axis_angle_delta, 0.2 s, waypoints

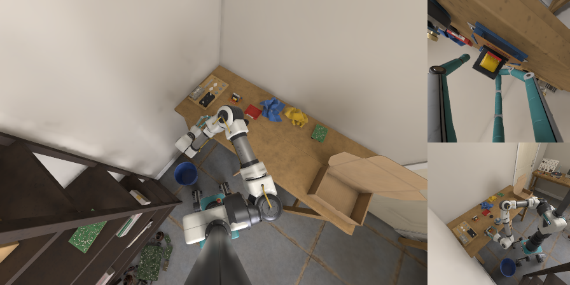R 651 -122 65, 62 -74 -28, 77 64 0, 49, tips 0 -82 200, 6 2 201, -5 2 199. Base. Head -14 69. Camera 132 -15 961, 35 -9 -93, -25 -97 0

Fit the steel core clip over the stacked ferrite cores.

position: 0.2 0.1 0.3; rotation: 0.74 0.67 0.00 1.9; gripper: 4.9; thumb: 0.0 0.0 0.0; index: 0.0 -0.6 -0.1; middle: 0.5 -0.5 -0.3
base: 0.0 0.0 0.0
